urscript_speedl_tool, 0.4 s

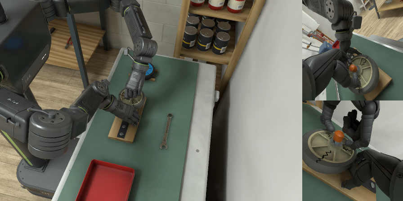R -53 844 562, 6 98 16, 98 -3 -22, 65, tips 13 1 104, 17 78 105, 4 78 105, -11 79 102, -24 80 90. L -37 781 627, 0 100 0, 38 0 92, 18, tips 14 -18 90, 14 -60 91, 5 -37 63, -8 -34 56, -18 -33 50. Base. Camera 886, 4 79 61, 100 -5 0

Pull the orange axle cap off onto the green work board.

speedl(in_tool([0.000, 0.001, 0.002, 0.00, 0.00, 0.00]), a=5) # right
rq_move(49) # right
set_thumb([0.000, 0.000, 0.000]) # right
set_index([0.000, 0.000, 0.000]) # right
set_middle([0.000, 0.000, 0.000]) # right
set_ring([0.000, 0.000, 0.000]) # right
set_little([0.000, 0.000, 0.000]) # right
speedl(in_tool([0.001, 0.000, 0.002, 0.00, 0.00, 0.00]), a=5) # left
rq_move(197) # left
set_thumb([0.000, 0.000, 0.000]) # left
set_index([0.000, 0.000, 0.000]) # left
set_middle([0.000, 0.000, 0.000]) # left
set_ring([0.000, 0.000, 0.000]) # left
set_little([0.000, 0.000, 0.000]) # left
set_base([0.000, 0.000, 0.000])
